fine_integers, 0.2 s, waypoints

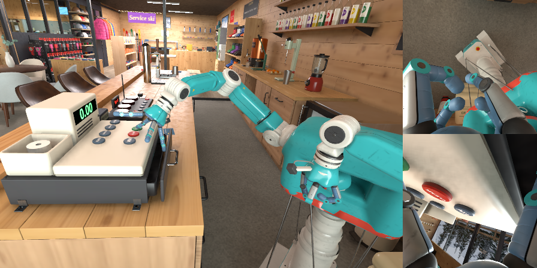R 559 -563 119, 69 -17 -71, 41 89 18, 126, tips 0 -105 99, 102 0 102, 0 104 100, -104 0 100. L 358 -47 40, -1 -7 -100, 7 -100 7, 6, tips 0 0 123, 19 0 91, 0 -19 91, -19 0 91. Camera 914 17 432, -70 -59 -41, -66 75 5
55945,-56276,11863,5909,22822,90,12610,0,-10465,9925,10230,0,10230,0,10403,10023,-10404,0,10023,35832,-4676,3993,30689,1020,-192,568,0,-10,12299,1906,0,9098,0,-1918,9072,-1906,0,9098

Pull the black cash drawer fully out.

55237,-56131,11066,5354,23064,697,12610,0,-10508,9772,10578,0,9820,0,10490,9913,-10490,0,9913,36766,-5422,4584,29655,2346,-394,586,0,27,12374,1918,0,9090,0,-1929,9064,-1918,0,9091
